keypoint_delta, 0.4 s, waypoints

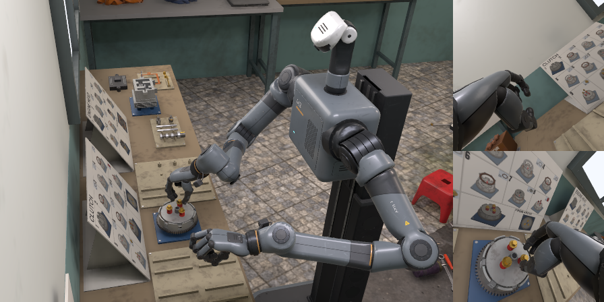R -118 1056 1298, -5 100 1, -90 -5 43, 23, tips 17 27 123, 25 66 124, 6 67 125, -13 40 67. L -35 956 937, -65 75 -4, 75 66 5, 13, tips 17 -26 108, 26 -67 110, 6 -44 75, -13 -40 67. Base. Camera 1154, 2 55 83, 100 -4 0

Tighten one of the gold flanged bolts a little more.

R504490493508499509491499480t500499500i500501500m500500500r500500500 L500500500t500500500i500500500m500500500r500500499 B500500500
